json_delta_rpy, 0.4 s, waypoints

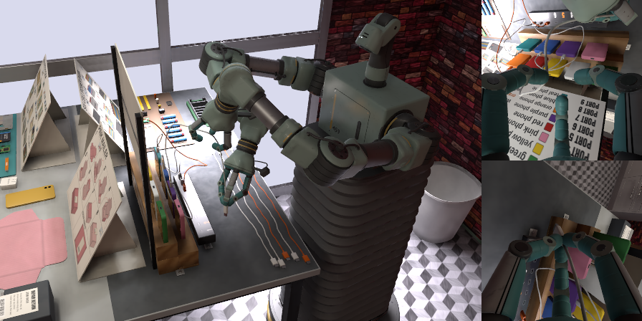R 517 -4 186, 57 34 -75, 82 -33 47, 2, tips 0 -7 146, 8 5 147, -9 4 147. L 545 -62 374, 10 -43 -90, -25 86 -44, 36, tips 0 25 139, 23 -13 139, -22 -13 139. Base. Camera 1034 943 1116, -41 -70 -59, -87 49 3

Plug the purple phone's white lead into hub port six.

{"right": {"position": {"x": 0.3, "y": 2.4, "z": 3.2}, "rotation": {"roll": 8.0, "pitch": -1.4, "yaw": -0.1}, "grip": 0.00, "thumb": {"thumb_x": 0.0, "thumb_y": 6.7, "thumb_z": -3.1}, "index": {"index_x": -11.4, "index_y": -6.6, "index_z": -6.5}, "middle": {"middle_x": 10.1, "middle_y": -5.0, "middle_z": -6.1}}, "left": {"position": {"x": -0.3, "y": -0.4, "z": -0.4}, "rotation": {"roll": -0.1, "pitch": 0.0, "yaw": 0.0}, "grip": 0.44, "thumb": {"thumb_x": 0.0, "thumb_y": 12.9, "thumb_z": 1.7}, "index": {"index_x": 10.1, "index_y": -5.8, "index_z": 1.8}, "middle": {"middle_x": -10.9, "middle_y": -6.2, "middle_z": 1.4}}, "base": {"forward": 0.0, "left": 0.2, "turn_left": 0.0}}
